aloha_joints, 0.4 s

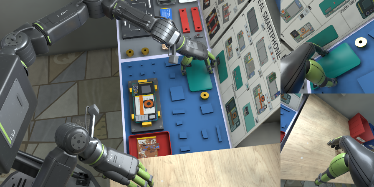R joints 100 43 -68 109 -108 98 -119, 491 -155 175, 0 0 -100, 100 0 0, 96, tips 15 -12 123, 21 106 124, 4 106 125, -13 107 122, -28 104 102. L joints 89 57 -86 87 60 -69 52, 603 365 14, 1 -1 -100, -96 -29 -1, 75, tips 15 -3 124, 23 -94 127, 6 -92 125, -10 -42 58, -21 -40 53. Torso joints 257. Base. Camera 740 -680 1264, -20 58 -79, 97 20 -9
[1.559, 0.988, -1.499, 1.522, 1.055, -1.196, 0.914, 0.78, 0.015, -0.003, 0.124, 0.023, -0.094, 0.127, 0.006, -0.092, 0.125, -0.010, -0.042, 0.058, -0.021, -0.040, 0.053, 1.746, 0.756, -1.194, 1.907, -1.879, 1.713, -2.074, 1.00, 0.015, -0.012, 0.123, 0.021, 0.106, 0.124, 0.004, 0.106, 0.125, -0.013, 0.107, 0.122, -0.028, 0.104, 0.102, 0.257, 0.000, 0.000, 0.000]

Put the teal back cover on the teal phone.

[1.577, 0.986, -1.488, 1.518, 1.070, -1.220, 0.898, 0.63, 0.015, -0.007, 0.124, 0.023, -0.097, 0.125, 0.006, -0.089, 0.125, -0.011, -0.042, 0.058, -0.021, -0.040, 0.053, 1.746, 0.757, -1.194, 1.908, -1.878, 1.713, -2.074, 1.00, 0.015, -0.012, 0.123, 0.021, 0.106, 0.124, 0.004, 0.106, 0.125, -0.013, 0.107, 0.122, -0.028, 0.104, 0.102, 0.257, 0.000, 0.000, 0.000]
